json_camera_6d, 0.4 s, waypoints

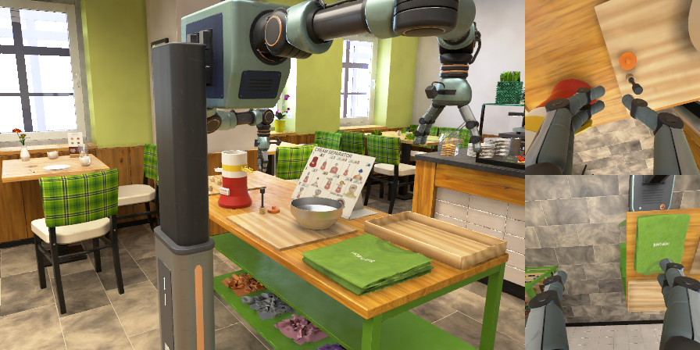R 437 -78 953, -1 98 21, -53 -18 83, 126, tips 0 -75 146, 12 74 147, -12 74 147. L 4 -30 1826, 0 98 21, 19 21 -96, 24, tips 0 22 145, 12 -18 146, -12 -19 146. Base. Camera 562, 0 -98 -21
{"right": {"position": [0.437, -0.078, 0.953], "rotation": [-0.848, 0.105, -0.520, -0.531, -0.181, 0.828], "gripper": 0.126, "thumb": [0.000, -0.075, 0.146], "index": [0.012, 0.074, 0.147], "middle": [-0.012, 0.074, 0.147]}, "left": {"position": [0.004, -0.030, 1.826], "rotation": [0.982, -0.036, 0.187, 0.190, 0.210, -0.959], "gripper": 0.024, "thumb": [0.000, 0.022, 0.145], "index": [0.012, -0.018, 0.146], "middle": [-0.012, -0.019, 0.146]}, "base": [0.000, 0.000, 0.000]}

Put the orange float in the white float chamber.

{"right": {"position": [0.438, -0.078, 0.953], "rotation": [-0.848, 0.105, -0.520, -0.531, -0.181, 0.828], "gripper": 0.126, "thumb": [0.000, -0.075, 0.146], "index": [0.012, 0.074, 0.147], "middle": [-0.012, 0.074, 0.147]}, "left": {"position": [0.048, 0.064, 1.810], "rotation": [0.982, -0.036, 0.187, 0.190, 0.211, -0.959], "gripper": 0.028, "thumb": [0.000, 0.023, 0.146], "index": [0.012, -0.022, 0.147], "middle": [-0.012, -0.022, 0.147]}, "base": [0.000, 0.000, 0.000]}
